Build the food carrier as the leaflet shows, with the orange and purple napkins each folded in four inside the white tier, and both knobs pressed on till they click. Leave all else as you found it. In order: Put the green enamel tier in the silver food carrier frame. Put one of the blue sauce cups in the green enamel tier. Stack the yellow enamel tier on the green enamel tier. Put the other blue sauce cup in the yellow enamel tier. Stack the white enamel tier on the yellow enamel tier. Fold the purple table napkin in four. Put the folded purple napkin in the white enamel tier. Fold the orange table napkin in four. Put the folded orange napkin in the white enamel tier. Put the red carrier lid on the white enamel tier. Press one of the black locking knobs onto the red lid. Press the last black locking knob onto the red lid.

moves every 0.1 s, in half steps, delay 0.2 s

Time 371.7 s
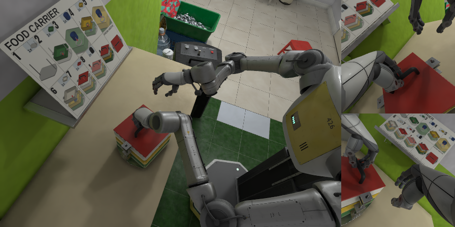C556 R514689398470595503405470508039t514523634i525578636m507578635r489578632e613679453 L496700359496600505571506430009t516464634i525438635m507439636r489441631e559665263

Lt498480493
L502496497t498480493
Lt498480493
L502496497t498480493
Lt498480493i499509496
Lt498480493i499509497
Lt498480493
L504498498t499489497i499505499m499503499r500502499
Lt500499500i500501500m500501500r500501500
Lt500501500i500500499m500499500r500499500
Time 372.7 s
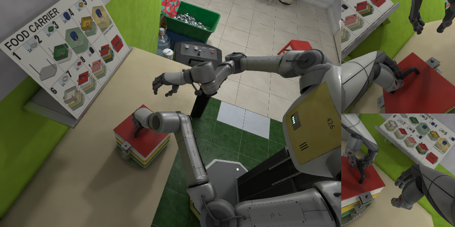C556 R514689398470595503405470508039t514523634i525578636m507578635r489578632e613679453 L496700359496600505571506430009t516464634i525438635m507439636r489441631e560665263

Li500499500
Lt500500499i500499499m500499499r500499500
Lt500501500i500499500m500499500r500498500
Lt499504500i500496500m500496500r500495500
Lt499506500i499493500m500491500r500490500
Lt499503500m500492500r500491500
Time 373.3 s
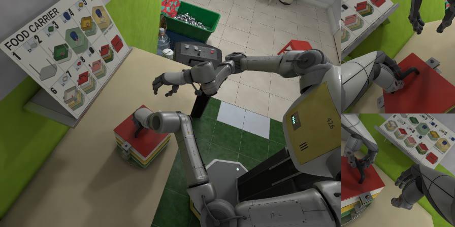C556 R514689398470595503405470508039t514523634i525578636m507578635r489578632e613679453 L496700359496600505571506430015t516467634i525435635m507437636r489438631e560665263

Li500497500
Lt500499500m500499500
Lt500499500
R507502508 L502486497t500501500i500498501m500498500r500497500
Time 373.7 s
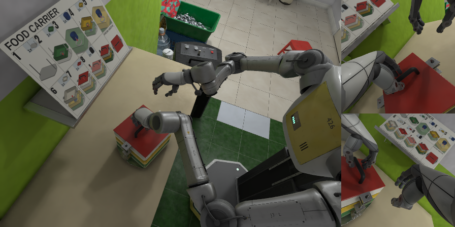C556 R514689398470595503405470508039t514523634i525578636m507578635r489578632e613679453 L496700359496600505571506430025t515470634i525429635m507429636r489429631e560665263

R515512530499502497500 L504462493502500501500t500502500i500497500
R525524553499504495500 L511444481504496505500
R534532573499506495500 L523438456506488510500
R538536582500506493500 L533452434508482514500
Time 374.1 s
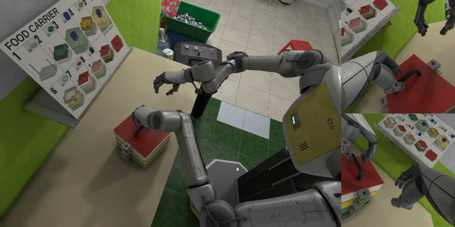C556 R517693405472596503405472510039t514523634i525578636m507578635r489578632e619679457 L497693358494600507572509431028t515472634i525427635m507427636r489426631e559663260

R538538582500506493500e564480541 L541478420512478516500e542538423
R537538584500506493500e563476539 L542498418513478517500e555548425
R536536585500508493500e561476535 L536510429511480513500e555548440
R535538587500508493500 L529514445508484509500
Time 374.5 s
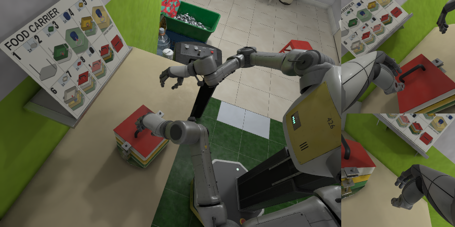C556 R525701424477597503404477514039t514523634i525578636m507578635r489578632e635675466 L504687342481597513580523444029t515472634i525427635m507427636r489426631e568670244

R535536587500506493500 L520510465505490507500
R537534588500506493500 L512506479
R538534586500506493500 L508504491
R538534586500506493500 L505500496500500500500
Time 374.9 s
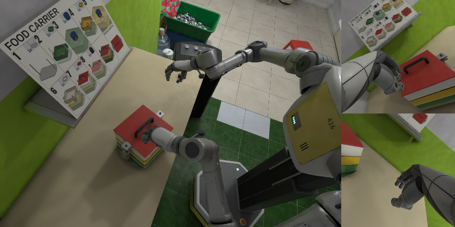C556 R533710444483598503403483519039t514523634i525578636m507578635r489578632e648669473 L508689334474595515582530452029t515472634i525427635m507427636r489426631e576677237

R539534585500506493500
R537532584500506493500 L501498498
R538532586499506495500e528466516
R538536586500506493500
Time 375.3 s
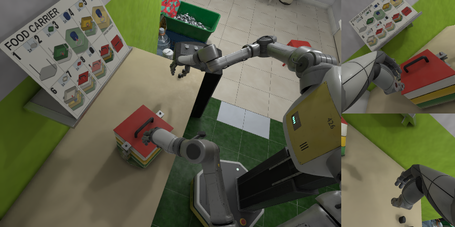C556 R542719466489599502404489524039t514523634i525578636m507578635r489578632e658663477 L508689334474595515582530452029t515472634i525427635m507427636r489426631e576677236

R536538585500508493500
R536538583500508493500
R535542580500506493500
R532540574500506493500
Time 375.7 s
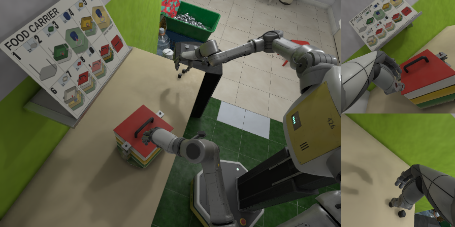C556 R549727483494600501404494529039t514523634i525578636m507578635r489578632e663656479 L508689334474595515582530452029t515472634i525427635m507427636r489426631e576677236

R528536564500506493500
R522528550500506496500
R515518534499504497500
R509508517501502498500
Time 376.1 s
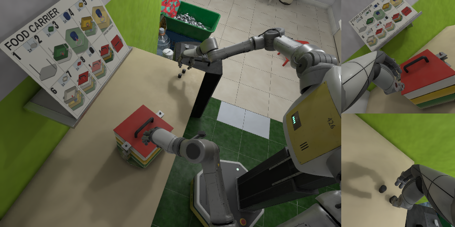C556 R555735497499600500405499533039t514523634i525578636m507578635r489578632e663655480 L508689334474595515582530452029t515472634i525427635m507427636r489426631e576677236

R504500505
hold
hold
R502514497
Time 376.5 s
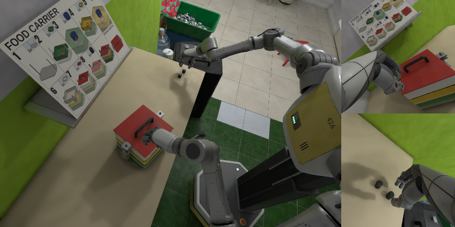C556 R556737500500600500406500533039t514523634i525578636m507578635r489578632e663655480 L508689334474595515582530452029t515472634i525427635m507427636r489426631e576677236

R502530497501500498500
R502536497
R501532498
R501524498
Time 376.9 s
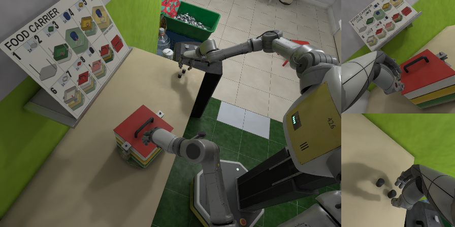C556 R556743500501600500406501533039t514523634i525578636m507578635r489578632e661659479 L508689334474595515582530452029t515472634i525427635m507427636r489426631e576677236

R502516497
R502506497
hold
hold
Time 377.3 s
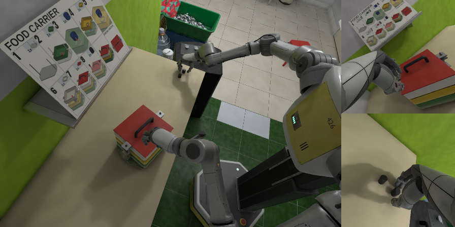C556 R556747500501600500406500533039t514523634i525578636m507578635r489578632e661662477 L508689334474595515582530452029t515472634i525427635m507427636r489426631e576677236

Rt501504500i500496500m500496500r500496500
Rt501505500i500495500m500495500r500494500
Rt501505500i500495500m500495500
Rt501504500i500494500m500495500r500494500
Rt501504500i500495500m500495500r500494500
